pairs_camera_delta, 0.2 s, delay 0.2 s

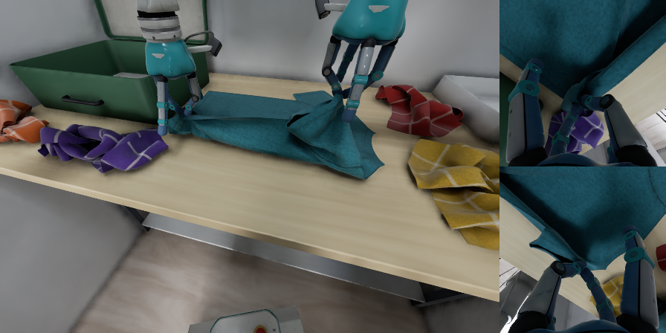R 158 -124 302, 0 71 71, 97 18 -18, 0, tips 0 -6 121, 76 0 122, 0 4 118, -75 0 122. L -140 -120 381, 0 71 71, 97 17 -17, 0, tips 0 6 122, 76 0 122, 0 -7 121, -80 0 120. Base. Head -8 45. Camera 1054, 0 -71 -71

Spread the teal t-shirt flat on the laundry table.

R: position x=+10 y=-19 z=+36 rotation rx=+0.1 ry=+0.0 rz=+0.0 thumb thumb_x=+0 thumb_y=+23 thumb_z=-19 index index_x=+0 index_y=+0 index_z=+0 middle middle_x=+0 middle_y=-26 middle_z=-22 ring ring_x=+0 ring_y=+0 ring_z=+0 | L: position x=+4 y=-11 z=+13 rotation rx=+0.1 ry=+0.0 rz=+0.0 thumb thumb_x=+0 thumb_y=-25 thumb_z=-20 index index_x=+0 index_y=+0 index_z=-1 middle middle_x=+0 middle_y=+33 middle_z=-29 ring ring_x=-4 ring_y=+0 ring_z=-3
